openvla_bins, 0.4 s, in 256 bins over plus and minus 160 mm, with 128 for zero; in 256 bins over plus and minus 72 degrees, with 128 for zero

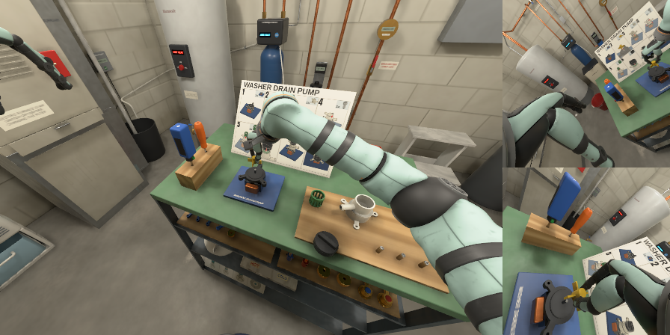R 12 -31 529, 1 74 67, -41 -61 68, 4, tips 12 27 105, 13 50 106, 6 37 57. L -337 -114 266, 3 73 68, -14 68 -72, 81, tips 13 10 103, 18 -89 104, 3 -90 105. Base. Head 10 32. Camera 478, -3 -73 -68

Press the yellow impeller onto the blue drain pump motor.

128 128 128 128 128 128 0 128 128 128 128 128 128 128 128 128 106 156 174 129 118 119 255 128 128 128 128 128 128 128 128 128 128 128 128 128 128
